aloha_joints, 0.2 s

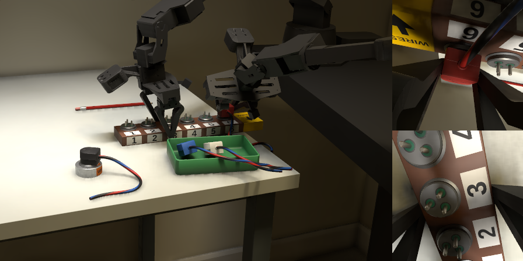R joints 34 51 64 4 72 24, 486 -173 18, -13 -1 -99, -14 99 0, 60. L joints 63 66 42 28 28 -40, 353 -200 46, 13 -74 -66, 99 14 4, 27. Camera 698 930 451, -23 -90 -36, -97 23 3
[1.097, 1.145, 0.727, 0.487, 0.494, -0.697, 0.42, 0.585, 0.883, 1.116, 0.063, 1.258, 0.421, 0.91]

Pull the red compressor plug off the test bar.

[1.078, 1.146, 0.727, 0.597, 0.520, -0.734, 0.35, 0.586, 0.882, 1.116, 0.063, 1.258, 0.427, 0.83]
